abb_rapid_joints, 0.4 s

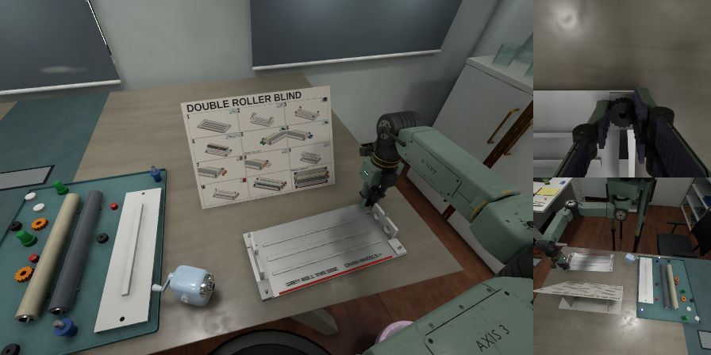R joints 73 92 -93 88 -87 88 -4, 721 -272 783, -1 0 -100, 32 -95 0, 22. Torso joints 613. Base. Head 2 45. Camera 237 3 1345, 71 2 -70, 3 -100 0
MoveAbsJ [72.7,92.3,-92.8,88.1,-87.4,87.7,-3.6], vmax, fine, tool0;
g_MoveTo 21.6;
Set_torso [612.7];
Set_base [0.0,0.0,0.0];
Set_head [1.8,44.7];

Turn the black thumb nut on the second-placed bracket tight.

MoveAbsJ [73.0,92.0,-92.3,88.4,-87.9,87.8,-22.3], vmax, fine, tool0;
g_MoveTo 36.6;
Set_base [0.0,-0.1,0.0];
Set_head [1.9,44.8];
